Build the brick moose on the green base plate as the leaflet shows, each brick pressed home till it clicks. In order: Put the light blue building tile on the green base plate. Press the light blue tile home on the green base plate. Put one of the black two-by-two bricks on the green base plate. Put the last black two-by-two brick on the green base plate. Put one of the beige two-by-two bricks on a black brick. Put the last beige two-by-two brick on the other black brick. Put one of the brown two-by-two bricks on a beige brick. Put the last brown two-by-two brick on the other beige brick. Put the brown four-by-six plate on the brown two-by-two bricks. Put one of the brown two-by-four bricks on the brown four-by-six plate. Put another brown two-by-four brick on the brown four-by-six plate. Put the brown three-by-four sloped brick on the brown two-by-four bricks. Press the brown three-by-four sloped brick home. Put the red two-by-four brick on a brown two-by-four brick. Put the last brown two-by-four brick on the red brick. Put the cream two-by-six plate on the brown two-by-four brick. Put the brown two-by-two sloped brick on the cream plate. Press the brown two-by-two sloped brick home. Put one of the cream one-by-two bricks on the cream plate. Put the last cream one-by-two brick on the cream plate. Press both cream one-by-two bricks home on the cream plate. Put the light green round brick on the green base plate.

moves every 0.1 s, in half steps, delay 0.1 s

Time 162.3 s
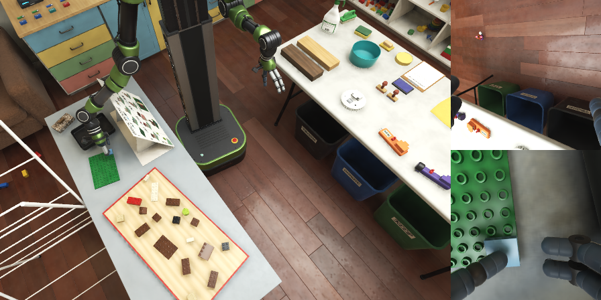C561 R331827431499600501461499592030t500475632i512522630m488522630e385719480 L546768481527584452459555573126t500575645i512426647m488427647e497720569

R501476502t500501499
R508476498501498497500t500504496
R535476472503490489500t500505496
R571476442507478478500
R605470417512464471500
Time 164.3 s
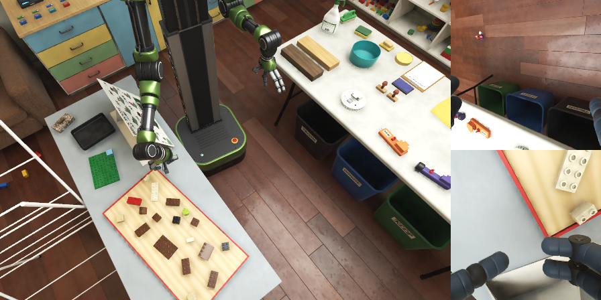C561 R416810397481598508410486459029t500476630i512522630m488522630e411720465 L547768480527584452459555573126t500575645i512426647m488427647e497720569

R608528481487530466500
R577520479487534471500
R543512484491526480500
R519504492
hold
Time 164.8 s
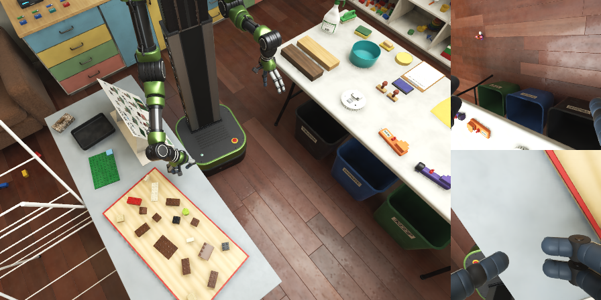C561 R436815393501600501403501475029t500476630i512522630m488522630e414720465 L547768480527584452459555573126t500575645i512426647m488427647e497720569

R500498500
hold
hold
B502500500
B507502499
B514504498
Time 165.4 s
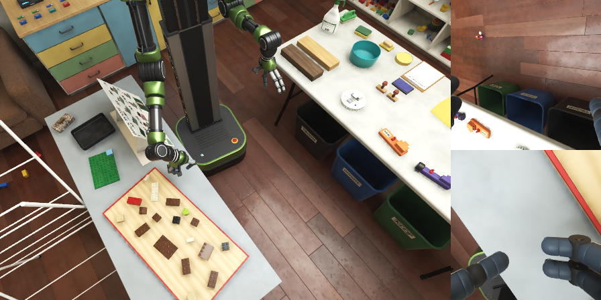C561 R437815393502600501403502477029t500476630i512522630m488522630e414720465 L547768480527584452459555573126t500575645i512426647m488427647e497720569

B521506497
B529507496
B536509495
B543510494
B548512494
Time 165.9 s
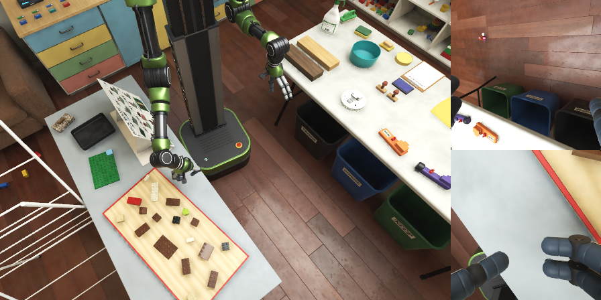C561 R444815382502600500402502478029t500476630i512522630m488522630e421720456 L555768468526583452460555573126t500575645i512426647m488427647e506720559

B553513493
B556514493
B560514492
B562515492
B564516491
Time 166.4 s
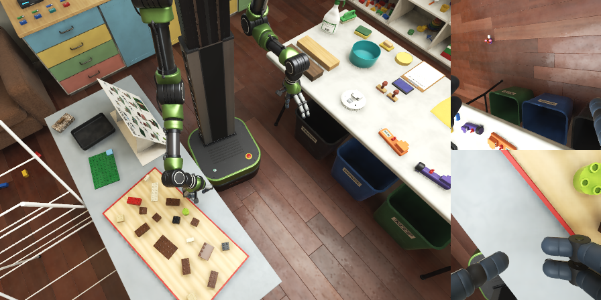C561 R459815360502600500402502481029t500476630i512522630m488522630e437720435 L572768443525584451462555574126t500575645i512426647m488427647e524720536

B564516491
B564516491
B563516492
B561515492
B558514492
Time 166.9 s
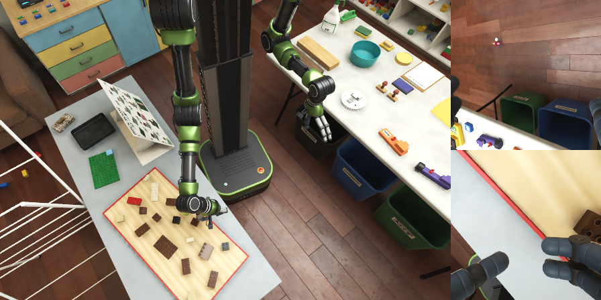C561 R475815333502600501401502484029t500476630i512522630m488522630e456720409 L591768413523584450464555576126t500575645i512426647m488427647e546720508

B554513493
B549512493
B543511494
B537509495
B530508496
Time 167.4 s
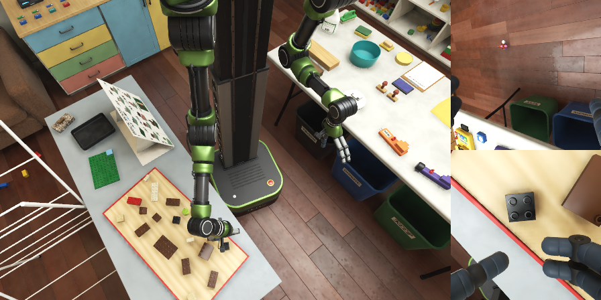C561 R487815312502600501401502486029t500476630i512522630m488522630e470720388 L605768389522584450466555577126t500575645i512426647m488427647e563720484

B523506497
B516504498
B509502499
hold
hold
